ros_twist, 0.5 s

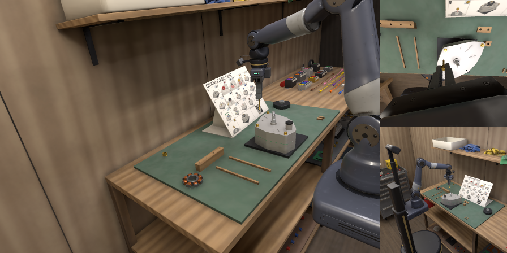R 481 -129 252, 1 0 -100, 31 -95 0, 9. Base. Camera -8 766 581, 66 -64 -40, -73 -67 -13

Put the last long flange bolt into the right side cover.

twist: {linear: {x: -0.065, y: -0.088, z: 0.006}, angular: {x: 0.00, y: 0.01, z: 1.42}}
gripper: {position: 0.000}
cmd_vel: {linear: {x: 0.000, y: 0.000}, angular: {z: 0.000}}
